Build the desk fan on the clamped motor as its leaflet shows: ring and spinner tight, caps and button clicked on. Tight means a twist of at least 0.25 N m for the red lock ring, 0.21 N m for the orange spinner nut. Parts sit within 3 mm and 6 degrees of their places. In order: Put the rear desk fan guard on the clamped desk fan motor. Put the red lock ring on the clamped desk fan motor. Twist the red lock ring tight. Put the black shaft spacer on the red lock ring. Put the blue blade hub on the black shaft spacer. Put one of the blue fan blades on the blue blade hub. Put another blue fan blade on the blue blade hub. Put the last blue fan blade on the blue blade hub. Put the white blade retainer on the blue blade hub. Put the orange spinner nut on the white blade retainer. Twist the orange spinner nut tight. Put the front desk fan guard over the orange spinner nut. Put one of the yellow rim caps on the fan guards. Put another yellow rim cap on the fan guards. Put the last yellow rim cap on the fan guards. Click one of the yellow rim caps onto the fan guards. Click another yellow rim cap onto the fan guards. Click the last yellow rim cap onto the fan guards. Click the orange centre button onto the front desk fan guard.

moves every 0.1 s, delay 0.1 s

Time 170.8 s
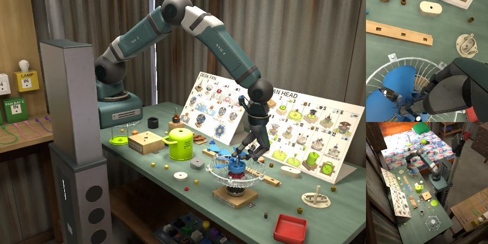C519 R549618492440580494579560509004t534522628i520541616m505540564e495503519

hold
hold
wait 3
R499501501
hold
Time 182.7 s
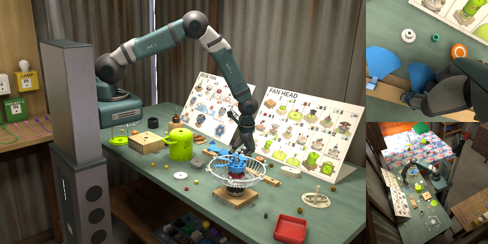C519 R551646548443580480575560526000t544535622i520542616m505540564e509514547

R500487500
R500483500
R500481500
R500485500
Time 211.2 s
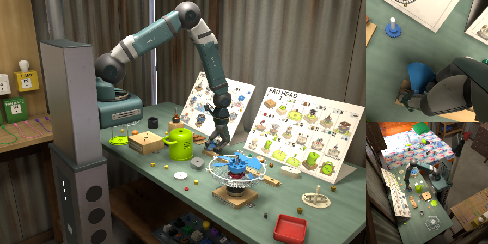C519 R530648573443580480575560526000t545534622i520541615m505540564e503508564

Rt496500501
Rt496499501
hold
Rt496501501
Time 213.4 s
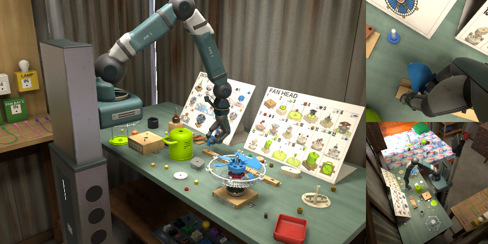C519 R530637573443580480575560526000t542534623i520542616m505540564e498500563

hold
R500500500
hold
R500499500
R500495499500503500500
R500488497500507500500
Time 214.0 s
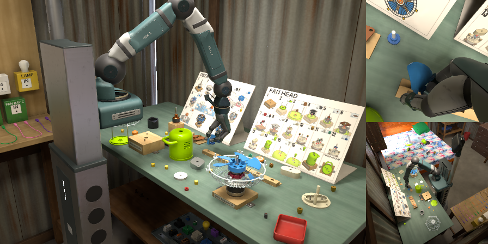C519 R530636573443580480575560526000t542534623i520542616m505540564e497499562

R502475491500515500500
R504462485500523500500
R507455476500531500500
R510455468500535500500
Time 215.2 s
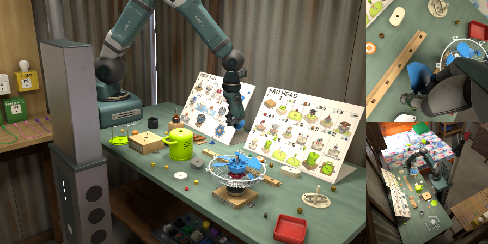C519 R540600529476580555532560427000t542534623i520542616m505540564e477481535

R497501447500539500500
R495504447500539500500
R492508449500538500500
R491512452500536500500
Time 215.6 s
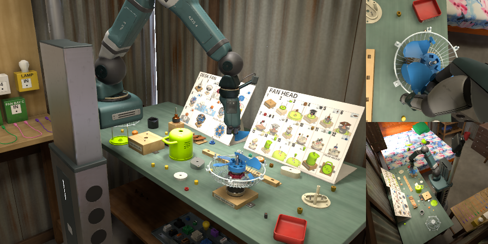C519 R540601506510580559486560421000t542534623i520542616m505540564e475483526

R491517458500532499500
R492520467500528499500
R494519478500521500500
R496517487500514500500
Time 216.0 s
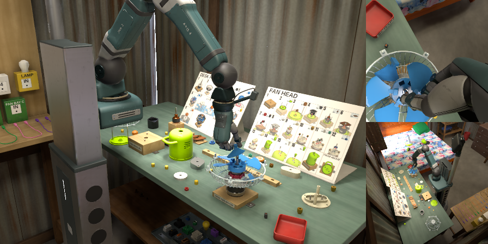C519 R537608489536580549453560436000t542534623i520542616m505540564e477486519

R498512494500508500500
R499507498
R500503499499501500500
hold
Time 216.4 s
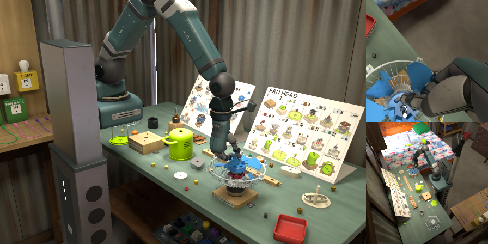C519 R536612486540580545446560441000t542534623i520542616m505540564e478488517

hold
R500500501500500500500
R500499501
R500497500500499500500
R502494500500496500500
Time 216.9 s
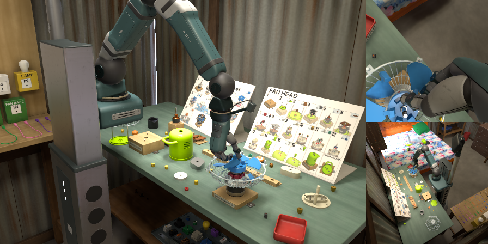C519 R536612486540580545447560441000t542534623i520542616m505540564e478488517

R508487501500486500500
R517481503500475500500
R531482507500463500500
R543487512500453500500
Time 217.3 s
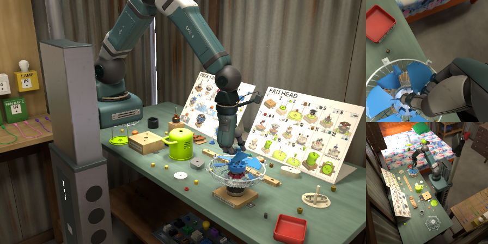C519 R543605488522580556471560426000t542534623i520542616m505540564e480489518

R550495517500448500500
R552501522500447500500
R552507526500446500500
R550514528500446499500
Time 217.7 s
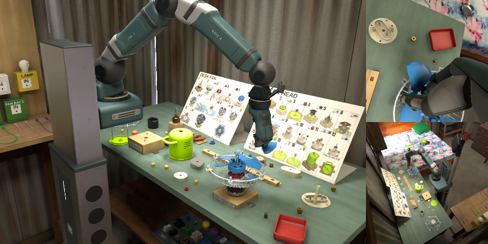C519 R563605497474580555533561428000t542534623i520542616m505540564e494501520

R545525528500447499500
R538534526500448499500
R529543522500450499500
R521547517500453499500
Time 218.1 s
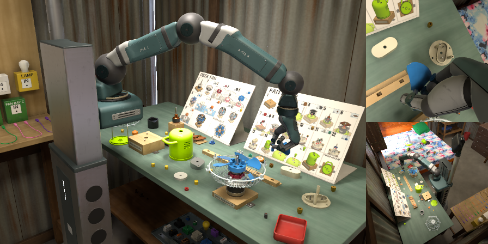C519 R579619507443579521575561473000t542534623i520542616m505540564e509522524

R513545512500458499500
R508539508500465499500
R505530506500473499500
R503522504500481499500
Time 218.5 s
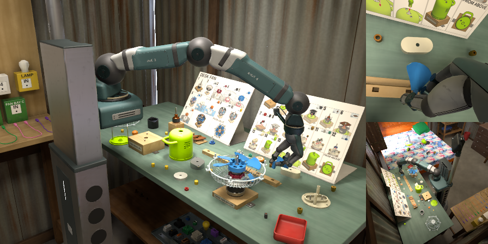C519 R583635509441580488578560516000t542534623i520542616m505540564e515538527

R501514503500489499500
R500507501500494499500
hold
R500500500
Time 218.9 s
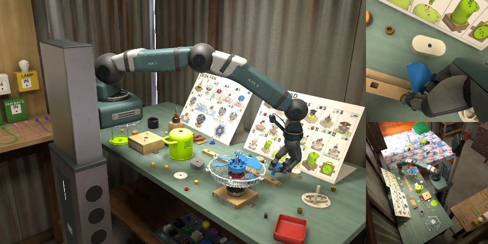C519 R584639510443580481576560524000t542534623i520542616m505540564e515541528

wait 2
R500504500500502500500
R500507499500503501500
R500510499500503501500
R500510499500503500500
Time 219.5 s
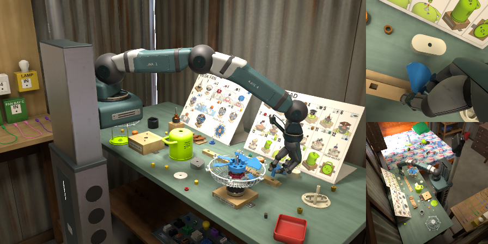C519 R584641510442580483577560522000t542534623i520542616m505540564e515544528

R500508499
R500505499
R500503500
R500502500
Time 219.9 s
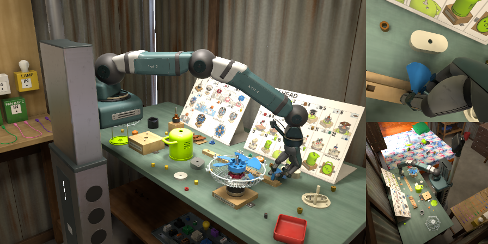C519 R584644509442580485577560521000t542534623i520542616m505540564e516546527

hold
R500501500
hold
hold
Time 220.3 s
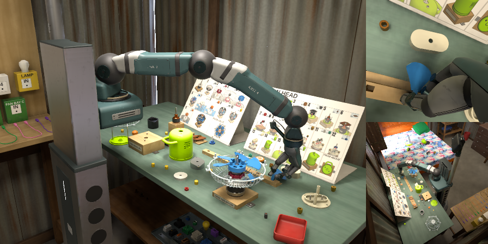C519 R584645509442580484577560521000t542534623i520542616m505540564e516547527

hold
R499500500
hold
R498502501
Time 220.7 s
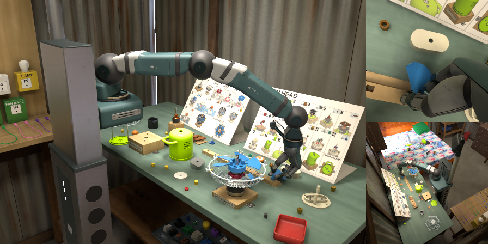C519 R584645509442580484577560521000t542534623i520542616m505540564e516546527

R498504501
R499504501
R500504501
hold
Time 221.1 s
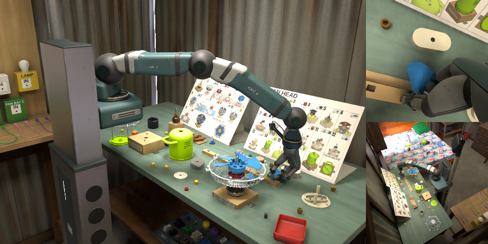C519 R583646510442580484577560521000t542534623i520542615m505540564e516547527

hold
hold
Rt500504499
Rt500505499
Rt500505499
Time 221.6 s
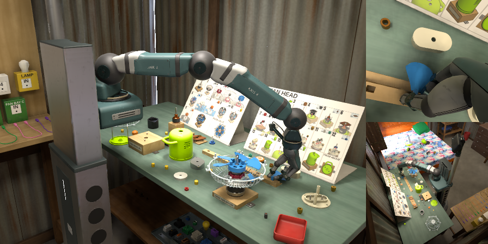C519 R583647510442580484577560521000t543534623i520542615m505540564e516547527

Rt500504499
R500500500
Rt500503499
Rt500503499
hold
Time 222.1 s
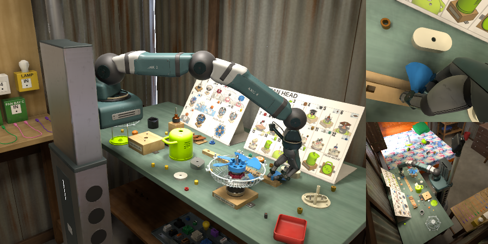C519 R583647510442580484577560521000t545536622i520542615m505540564e516547527

hold
Rt501499500
Rt501498501
Rt501499500
Rt501501499
Rt503501499
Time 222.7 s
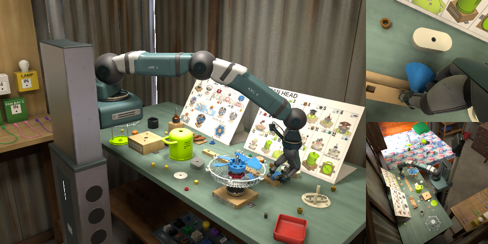C519 R583647510442580484577560521000t546535622i520541615m505540564e516547527

Rt505501499
Rt499500501
Rt505500499
hold
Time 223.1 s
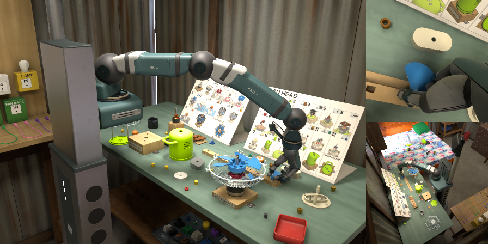C519 R583647510442580484577560521000t549536622i520541615m505540564e516547527

hold
hold
hold
hold
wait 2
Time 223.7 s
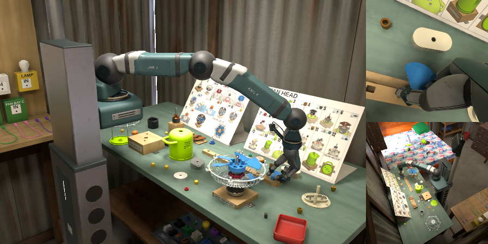C519 R583647510442580484577560521000t554536620i520541615m505540564e516547527

hold
R500499500
R500498499
R500493499
R500488500
R500481500
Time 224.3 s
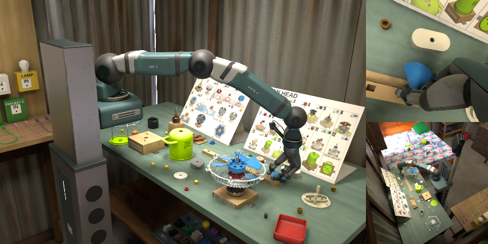C519 R583644510442580484577560521000t554536620i520541615m505540564e515545527

R500476500
R500477500
R500484501
R500491500
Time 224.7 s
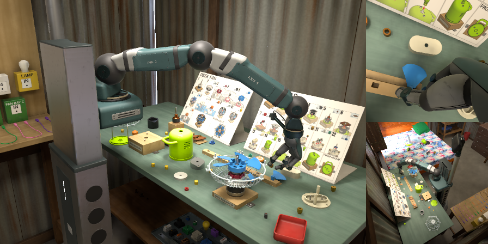C519 R583635510442580484577560521000t554536620i520541615m505540564e515538528

hold
hold
hold
Rt486500503i500503504
Rt479491504
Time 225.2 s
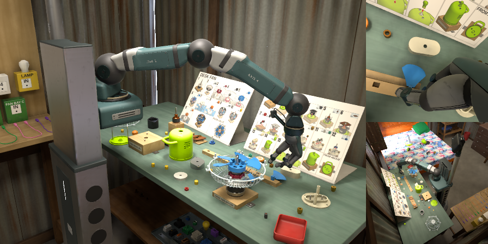C519 R583634510442580484577560521000t554536620i520541615m505540564e514537528

Rt479486504i500504504
Rt479485503i500505504
Rt485482501i500505504
Rt489482499
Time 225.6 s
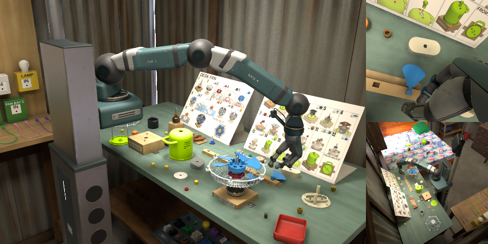C519 R583634510442580484577560521007t527522626i520547621m505540564e514537528

hold
Rt498493499
hold
hold
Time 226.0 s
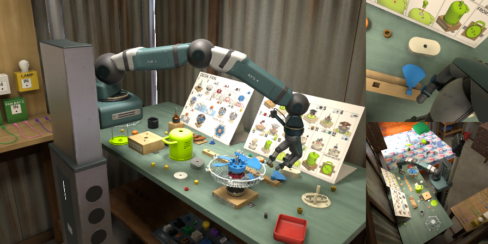C519 R583634510442580484577560521024t519506624i520550623m505540564e514537528

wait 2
R500497499500505500500
R499494497500512500500
R497486492500524500500
R495479486500536500500
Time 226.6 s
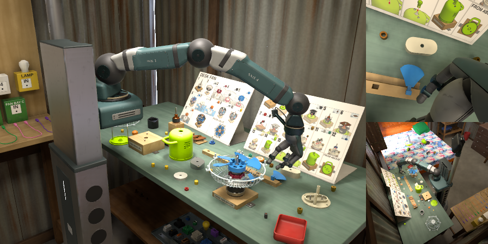C519 R583632509440580492579560510024t519506624i520550623m505540564e513535526

R491475481500545501500
R486475478500550501500
R481477475500553501500
R477480474500554501500
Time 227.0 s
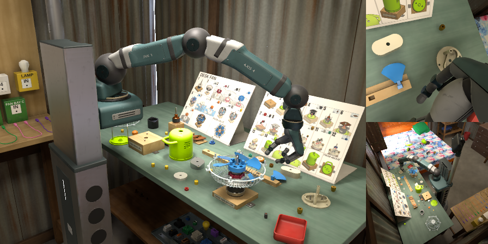C519 R578622502449579533567561457024t519506624i520550623m505540564e507522520

R474483474500554501500
R472485475500554501500
R470487477500553501500
R469490480499552501500
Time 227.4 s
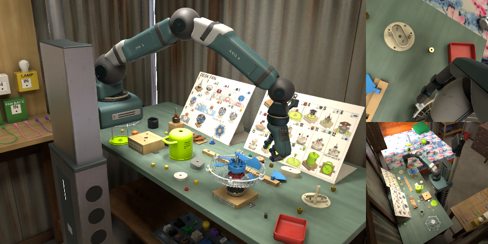C519 R568615492488579560513561422024t519506624i520550623m505540564e497508515

R469492482499552501500
R469494484500551501500
R470496486500550501500
R471497488500550502500
